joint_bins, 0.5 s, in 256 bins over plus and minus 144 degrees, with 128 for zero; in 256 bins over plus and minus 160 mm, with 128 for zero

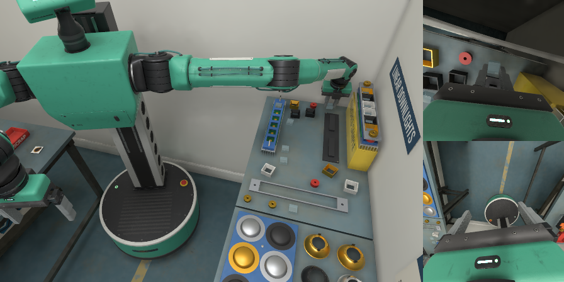R joints 109 11 -90 82 -72 96 -108, 577 39 1115, 0 0 -100, 0 -100 0, 110. L joints 106 76 103 53 -117 -63 43, -72 953 833, -16 5 -99, 25 97 1, 27. Torso joints 584. Base. Camera 880 430 1633, -69 -2 -72, 3 100 -6

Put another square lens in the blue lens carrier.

128 128 128 128 128 128 128 255 131 116 121 151 136 129 113 53 128 128 128 128
